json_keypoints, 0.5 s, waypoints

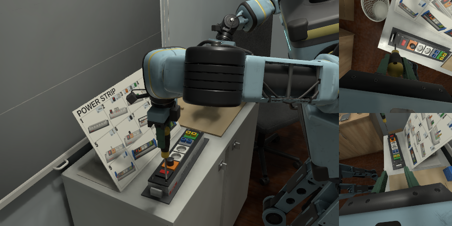R 359 -272 249, 21 76 -62, 96 -27 0, 46. L 455 186 216, 1 -1 -100, -13 -99 1, 33. Base. Camera 270 922 753, 19 -84 -51, -98 -21 -2
{"right": {"points": [333.3, -362.6, 323.1, 327.0, -262.7, 249.1, 390.5, -280.4, 249.2]}, "left": {"points": [454.7, 187.2, 336.1, 451.9, 159.8, 216.3, 459.0, 212.6, 215.9]}, "base": [0.0, 0.0, 0.000]}

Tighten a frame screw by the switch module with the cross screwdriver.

{"right": {"points": [333.4, -361.5, 324.2, 327.1, -262.2, 249.5, 390.6, -280.0, 249.5]}, "left": {"points": [453.9, 186.5, 334.0, 444.3, 181.8, 214.1, 463.0, 189.0, 214.0]}, "base": [0.0, 0.1, 0.000]}
